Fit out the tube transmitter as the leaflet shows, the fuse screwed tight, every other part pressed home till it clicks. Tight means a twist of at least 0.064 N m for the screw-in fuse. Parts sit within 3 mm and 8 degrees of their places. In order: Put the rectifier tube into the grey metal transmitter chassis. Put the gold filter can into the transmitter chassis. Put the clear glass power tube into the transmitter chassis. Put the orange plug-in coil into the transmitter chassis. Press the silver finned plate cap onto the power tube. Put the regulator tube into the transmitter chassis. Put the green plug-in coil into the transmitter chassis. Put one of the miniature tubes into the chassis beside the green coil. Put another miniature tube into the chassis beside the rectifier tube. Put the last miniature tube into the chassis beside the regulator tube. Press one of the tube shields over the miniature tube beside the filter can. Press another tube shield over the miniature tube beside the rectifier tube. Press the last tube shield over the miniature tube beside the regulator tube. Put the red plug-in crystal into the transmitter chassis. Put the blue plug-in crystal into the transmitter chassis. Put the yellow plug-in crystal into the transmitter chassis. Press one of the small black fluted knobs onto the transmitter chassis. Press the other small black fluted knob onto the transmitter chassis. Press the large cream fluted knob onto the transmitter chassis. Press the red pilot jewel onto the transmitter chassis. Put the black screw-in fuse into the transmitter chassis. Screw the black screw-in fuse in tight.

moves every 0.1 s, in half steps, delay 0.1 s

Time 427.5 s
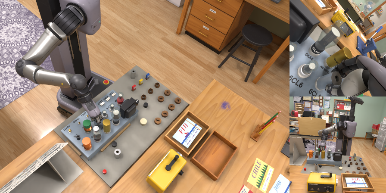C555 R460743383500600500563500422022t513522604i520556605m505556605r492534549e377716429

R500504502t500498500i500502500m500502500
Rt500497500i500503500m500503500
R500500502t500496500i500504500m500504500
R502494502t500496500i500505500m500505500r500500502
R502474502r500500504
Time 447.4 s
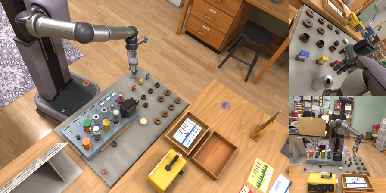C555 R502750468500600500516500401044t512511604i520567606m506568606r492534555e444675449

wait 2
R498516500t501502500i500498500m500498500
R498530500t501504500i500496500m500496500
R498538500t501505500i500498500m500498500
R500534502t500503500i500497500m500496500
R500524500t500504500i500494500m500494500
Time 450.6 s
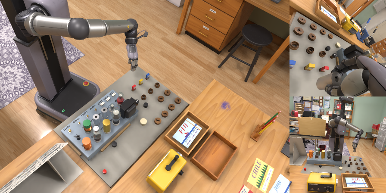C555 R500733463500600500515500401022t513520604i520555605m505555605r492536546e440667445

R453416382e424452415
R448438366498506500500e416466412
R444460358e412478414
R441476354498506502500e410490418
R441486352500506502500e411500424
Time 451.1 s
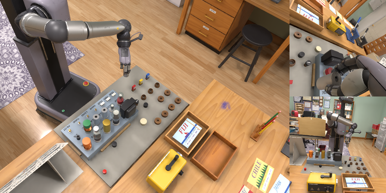C555 R490718437500600499511499401022t513520604i520555605m505555605r492536546e424657428

R441496354500506502500e415510432
R446510362e421516441
R451528380498504502500e434524451
R464546414
R478556447
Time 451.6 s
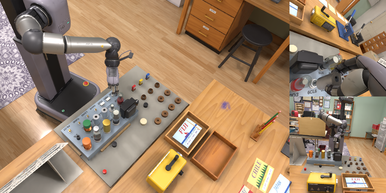C555 R479720407499600500508500400022t513520604i520555605m505555605r492536546e407659414

R491550476
R498534492
hold
R498506502
hold
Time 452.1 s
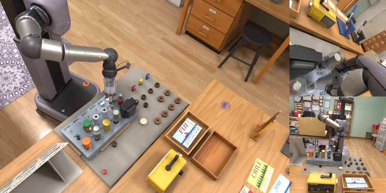C555 R477729402498600499508499400022t513520604i520555605m505555605r492536546e405663411

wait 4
R500498504
hold
hold
R502500504
R502504504
R502514504
R500526504
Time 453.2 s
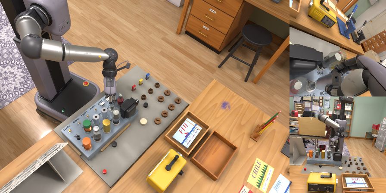C555 R477729403498600499507499400022t513520604i520555605m505555605r492536546e405663411

R500536502500500498500
R500540502
R498538502
R500534502e508518498
R500526504e508518498
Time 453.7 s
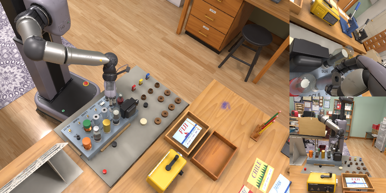C555 R477736403499600499507499400022t513520604i520555605m505555605r492536546e407665411

R500520502
R498514502
R498512502
hold
hold
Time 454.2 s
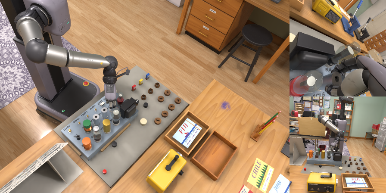C555 R478741403499600499507499400022t513520604i520555605m505555605r492536546e408668410

hold
R500490502
R500478502
R500478502
hold
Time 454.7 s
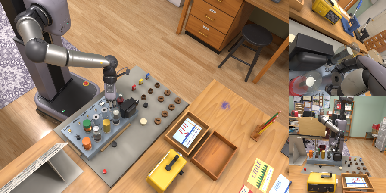C555 R478739403499600499507499400022t513520604i520555605m505555605r492536546e407667411

R498496502
R500502502
R500504502
hold
hold
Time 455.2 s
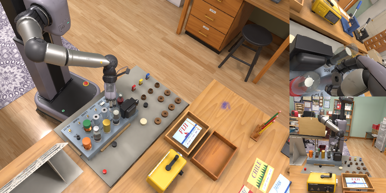C555 R478739403499600499507499400022t513520604i520555605m505555605r492536546e407667411

hold
R498498500
R496500500500500498500
R496502500
R496504500
R498506502
R500506502
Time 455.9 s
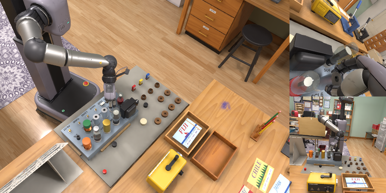C555 R477739403500600499507499400022t513520604i520555605m505555605r492536546e407667410

R500508502
R500510502
hold
hold
hold
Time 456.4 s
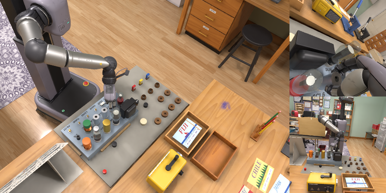C555 R477741403500600499508499400022t513520604i520555605m505555605r492536546e407668410

hold
R500502502t501517496i499491498m500492497
R500504502t501513497i499493498m500494498
R500504502t500504499i500498499m500498499
R498502502t500499500i500501500m500501500
Rt500498500i500503500m500502500
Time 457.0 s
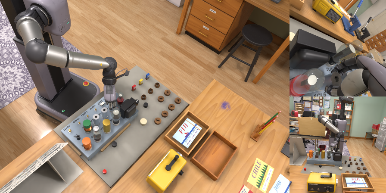C555 R477742403500600499507499400023t513520604i520556605m506556605r492536546e408668410

R498496502t500497500i500504500m500503500
R500482502t500496500i500504500m500504500
R500470504502500500500t500496500i500505500m500506500r500499504
R500464508t500498500r500498506
R499468512r500498507e492494498
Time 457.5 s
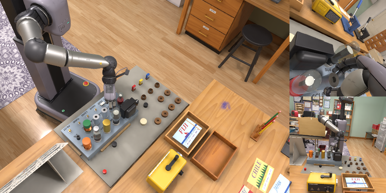C555 R477740403500600500507500400034t513515604i520562605m506562605r492535548e407667410

R497478528
R498492540r500500503
R498504538
R499514524
R498522510r500500501
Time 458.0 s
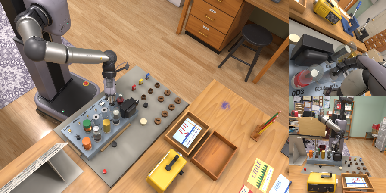C555 R477737408500600500508500400036t513515604i520563605m506563605r492534555e407665411

R498524502
R498526502
Ri499501500
R500508502i499501501m499500501
R500492498
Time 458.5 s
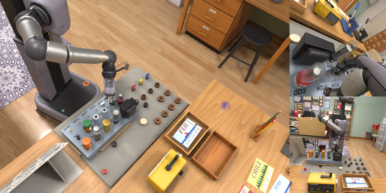C555 R477738409501600498507498400036t513515604i520563605m506564604r492534555e408666411

R501488480
R500490462
R500500464
R501512478t500501500i500498500m500499500
R502526492t500506499i500496499m500497499r500500499e504518496
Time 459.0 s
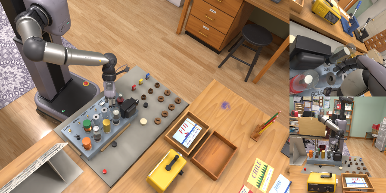C555 R477737404500600500507500400037t513515604i519564606m505564605r492534556e406665411

R500534498t500503500i501495499m501496499r499500500
R500528500t500504500i501494500m501495500r499500500
R500516502t500503500i500496500r500500501
R500506502t500503500i500495500m500496500
Rt500503500m500495500
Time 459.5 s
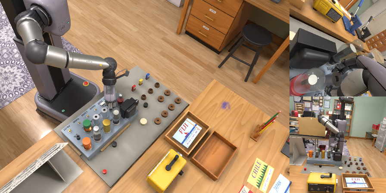C555 R477743403500600500507500400026t513520604i520558605m506558605r491534556e407668410

R500502502t500501500i500498500m500499500
Rt501508499i499496499m499497499r500500498
Rt501515496i499493498m499494497
Rt501516496i499492498m499493497r500500497
R498494502t501517495i499490497m500491497
R498488502r500500498
Rr500500498
Rm500492497r500500498
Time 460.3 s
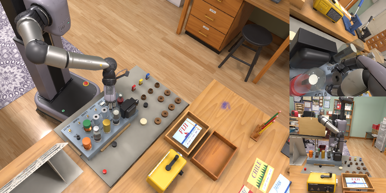C555 R477743403500600500507500400022t513522604i521556605m505556605r492534553e407668410

hold
Rr500500498
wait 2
R500496504t501508498i499495499m500496499
R500500504t500501500i500501500m500499500r500500501
R498502504t500499500i500502500m500501500
Rt500497500i500503500m500503500
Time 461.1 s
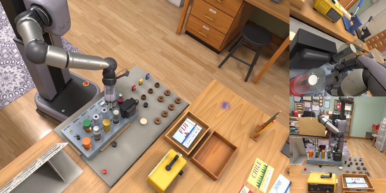C555 R477743403500600500507500400024t513520604i521557605m505557606r492534550e408668410

R498498502t500496500i500503500m500504500
R500492502t500495500i500505500m500506500r500500501
R500474502r500500503
R500452504498498500500t500502500i499499500m500499500r500500505
R507430516496490500500t500508499i499494499m500494499r500500503e486474503
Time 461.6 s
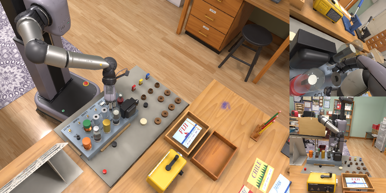C555 R477742403500600500507500400035t512516604i521562605m505563606r492534551e407668410

R517418531494482500500t500504500i499496500m500496500r500500502e490470506
R535424561494472498500t500505499m500498499
R552440586492464498500t501510498i499496499m500496498r500500499
R565464609490458496500t500499500i500501500m500499500r500500501
R571486621488452497500i500501500m500501501e562486543
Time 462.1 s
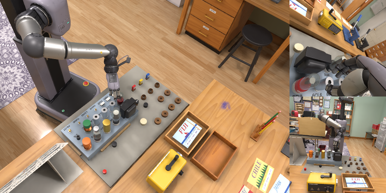C555 R484726413501600496524496403018t513526603i519556605m505557604r492534554e410660415

R574510623488450495500r500500501e566498545
R569530617488448495500t500497501e568512545
R563554605488450493500e564522541
R552576592490454492500e558536533
R539600570492458492500
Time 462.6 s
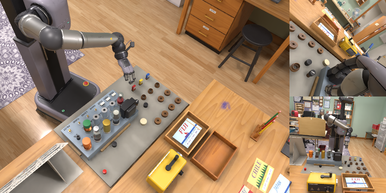C555 R498731436508599488557486419026t513520605i520558605m505559605r492534556e424663424

R526612551494462492500
R513602529496468492500
R505582516498478494500
R500550508498488496500
hold
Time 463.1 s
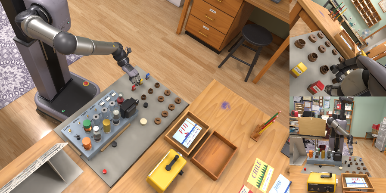C555 R503750445515598486572480434026t513520605i520558605m505559605r492534556e430671426

R500506502500498500500
hold
hold
hold
hold
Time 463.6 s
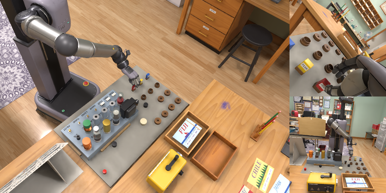C555 R503754445516598487574480436026t513520605i520558605m505559605r492534556e430673426

R500512500t500501500i500501500
R500526500t500506499i500499500m500497499r500500499
R500534500t500504500i500497500m500496500r500501500
R500532500i500499500m500498500r500500499
R498524502t501506498i500497499m500497499r500500499
R498516502t500504500i500496500m500495500r500499500
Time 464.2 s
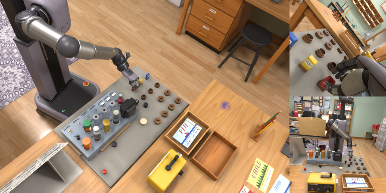C555 R504759445515598487574480436020t513524604i520557605m505556605r492534555e432676427

Rr500500501
Rm500496501
R500500500t500503500i500496500m500495500
Rt500504500i500496500m500495500
Rt500499500i500496500m500500499
